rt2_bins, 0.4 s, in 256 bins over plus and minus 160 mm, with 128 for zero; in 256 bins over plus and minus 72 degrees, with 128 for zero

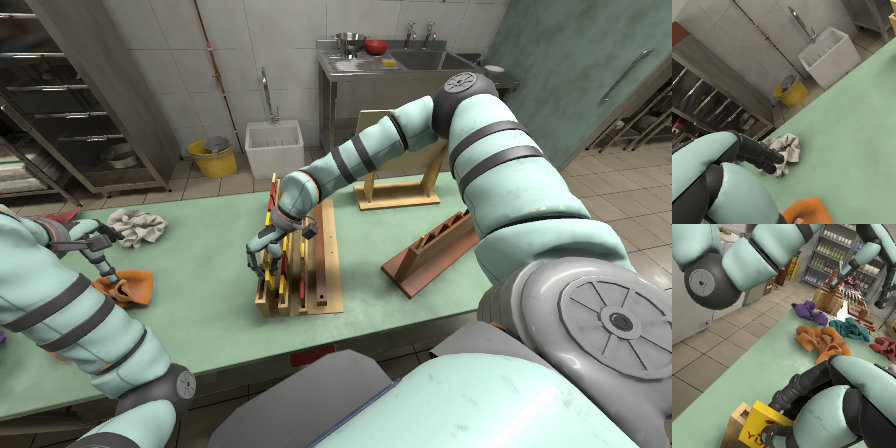R 374 -35 159, -37 13 -92, 31 95 1, 3, tips 13 32 104, 20 48 105, 5 48 105. L 484 201 238, 0 0 -100, -100 0 0, 81, tips 13 10 103, 18 -89 104, 3 -90 105. Base. Head -29 46. Camera 108 -38 607, 55 -33 -77, -48 -88 4

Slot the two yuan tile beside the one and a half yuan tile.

0 113 48 145 128 128 171 255 128 128 128 128 128 128 128 128 128 128 127 128 128 128 128 0 128 128 128 128 128 128 128 128 128 128 128 128 128 128
